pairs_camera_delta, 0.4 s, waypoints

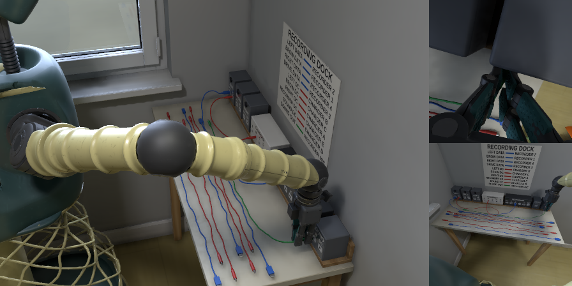R 250 270 1472, -1 81 59, 26 57 -78, 8. Base. Camera 1904, 0 -81 -59

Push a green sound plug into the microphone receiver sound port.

position x=+11 y=-1 z=+2 rotation rx=+0.0 ry=+0.2 rz=-0.4 grip=-8 | base forward=+0 left=+0 turn_left=+0.0
